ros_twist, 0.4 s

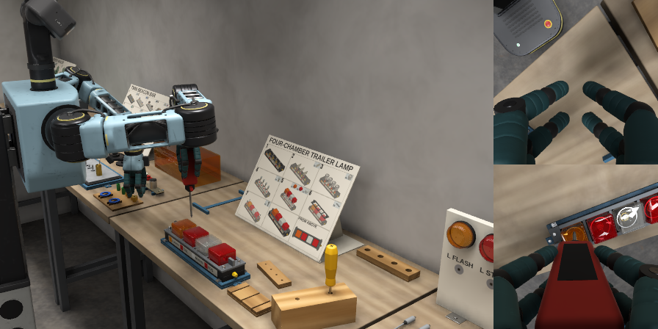R 425 -39 1107, 0 -2 -100, -20 -98 2, 34, tips 19 -25 130, 19 26 131, -19 26 131, -19 -25 130. L 332 205 971, 0 0 -100, 52 85 0, 13, tips 18 14 131, 19 -15 131, -19 -14 131, -19 15 131. Base. Camera -158 -1502 1666, 44 83 -33, 88 -47 -1

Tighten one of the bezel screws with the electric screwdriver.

right_twist: {linear: {x: -0.009, y: 0.068, z: -0.042}, angular: {x: 0.00, y: 0.00, z: 0.00}}
right_gripper: {position: 0.019}
right_thumb: {thumb_x: 0.000, thumb_y: 0.000, thumb_z: 0.000}
right_index: {index_x: 0.000, index_y: 0.000, index_z: 0.000}
right_middle: {middle_x: 0.000, middle_y: 0.000, middle_z: 0.000}
right_ring: {ring_x: 0.000, ring_y: 0.000, ring_z: 0.000}
left_twist: {linear: {x: 0.000, y: 0.002, z: 0.000}, angular: {x: 0.00, y: 0.00, z: 0.00}}
left_gripper: {position: 0.013}
left_thumb: {thumb_x: 0.000, thumb_y: 0.000, thumb_z: 0.000}
left_index: {index_x: 0.000, index_y: 0.000, index_z: 0.000}
left_middle: {middle_x: 0.000, middle_y: 0.000, middle_z: 0.000}
left_ring: {ring_x: 0.000, ring_y: 0.000, ring_z: 0.000}
cmd_vel: {linear: {x: 0.000, y: 0.000}, angular: {z: 0.000}}
